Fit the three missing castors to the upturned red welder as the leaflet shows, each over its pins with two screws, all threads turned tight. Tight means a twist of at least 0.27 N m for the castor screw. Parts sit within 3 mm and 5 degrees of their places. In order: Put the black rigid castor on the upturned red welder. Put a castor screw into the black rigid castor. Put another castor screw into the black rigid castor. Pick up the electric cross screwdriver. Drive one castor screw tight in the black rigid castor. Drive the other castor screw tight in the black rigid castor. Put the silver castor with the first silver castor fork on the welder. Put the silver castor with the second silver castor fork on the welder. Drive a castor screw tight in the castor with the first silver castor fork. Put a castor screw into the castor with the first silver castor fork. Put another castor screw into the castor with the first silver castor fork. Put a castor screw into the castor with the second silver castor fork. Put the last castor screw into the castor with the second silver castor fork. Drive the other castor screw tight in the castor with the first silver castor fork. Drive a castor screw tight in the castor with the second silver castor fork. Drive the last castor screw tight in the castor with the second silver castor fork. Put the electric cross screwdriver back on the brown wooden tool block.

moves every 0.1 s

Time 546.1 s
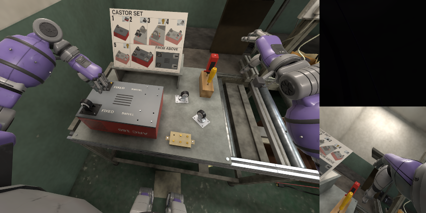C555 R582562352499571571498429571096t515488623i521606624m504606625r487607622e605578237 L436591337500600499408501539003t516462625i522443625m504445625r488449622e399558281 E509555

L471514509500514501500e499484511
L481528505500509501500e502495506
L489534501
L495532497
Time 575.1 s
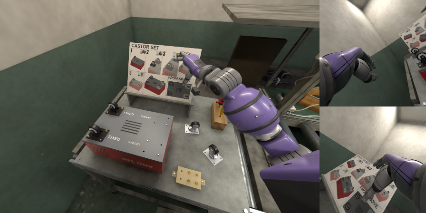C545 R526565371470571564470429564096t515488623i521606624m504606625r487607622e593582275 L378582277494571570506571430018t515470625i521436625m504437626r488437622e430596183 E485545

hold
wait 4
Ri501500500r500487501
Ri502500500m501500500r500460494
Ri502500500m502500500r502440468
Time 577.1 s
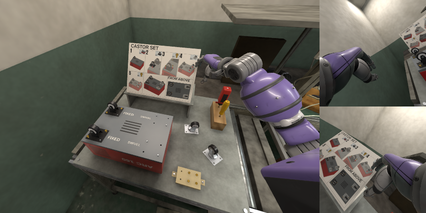C545 R554572379486588545487453587072t515504625i524590626m506591625r490540566e601573278 L378582277494571570506571430018t515470625i521436625m504437626r488437622e431596183 E485545

R541512513487511499500i500501500
R542513513487511499500
R542514513487511498500r500500501
R541515513487511498500
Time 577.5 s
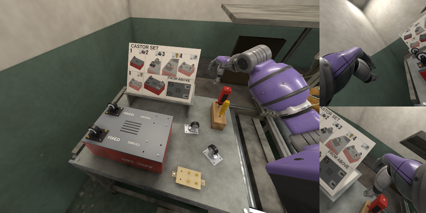C545 R573578384494596529501471596075t515502624i524592626m506591625r490540566e602567281 L378582277494571570506571430018t515470625i521436625m504437626r488437622e431596183 E485545

R541517513486511498500
R541518513487511498500
R538518512488511498500
R536517511489510498500
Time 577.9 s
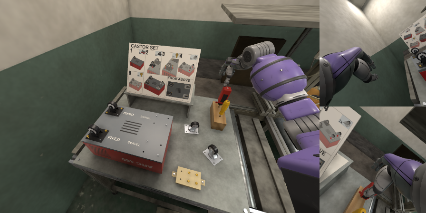C545 R591586388498600509517491598075t515502624i524592626m506591625r490540566e600563288 L378582277493571570506571430018t515470625i521436625m504437626r488437622e431596183 E485545

R530517510491508499500
R523517507493506499500
R513517504496504499500
R506515502498502499500
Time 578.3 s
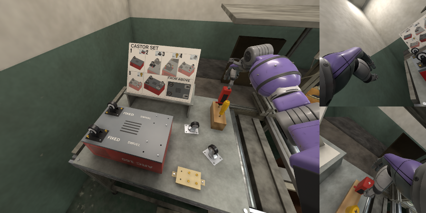C545 R599593390499600500525500597075t515502624i524592626m506591625r490540566e596560293 L378582277493571570506571430018t515470625i521436625m504437626r488437622e431596183 E485545

R502510501
hold
hold
hold
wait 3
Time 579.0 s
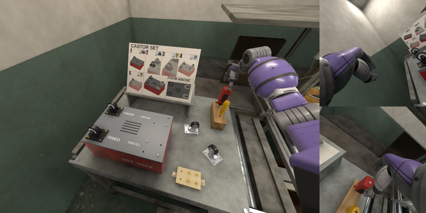C545 R600595391500600500525500597075t515502624i524592626m506591625r490540566e595561294 L378582277494571570506571430018t515470625i521436625m504437626r488437622e431596183 E485545

R503509498500501500500
R506518497
R506525497500501500500
R504529498
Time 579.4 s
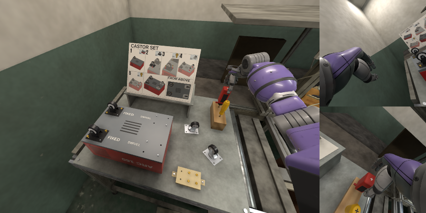C545 R601602390500600500526500597075t515502624i524592626m506591625r490540566e595563292 L378582277494571570506571430018t515470625i521436625m504437626r488437622e431596183 E485545

R502528499
R501524500
R500519500
R500515499
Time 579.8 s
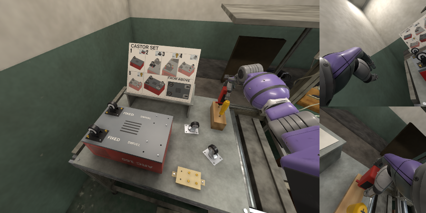C545 R602612389500600500526500596075t515502624i524592626m506591625r490540566e593566291 L378582277494571570506571430018t515470625i521436625m504437626r488437622e431596183 E485545

R500508500
hold
hold
hold
Rt500506500i500496500m500495500
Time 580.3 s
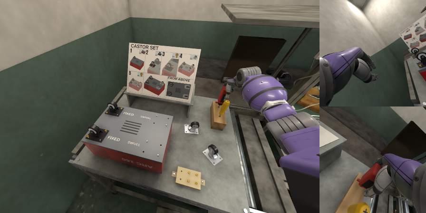C545 R602614389500600500526500596074t515502624i524592626m506591625r490540566e593567291 L378582277493571570506571430018t515470625i521436625m504437626r488437622e431596183 E485545

hold
Rt500505500i500496500m500495500
Rt500505500i500496500m500495500
Rt500505500i500496500m500495500
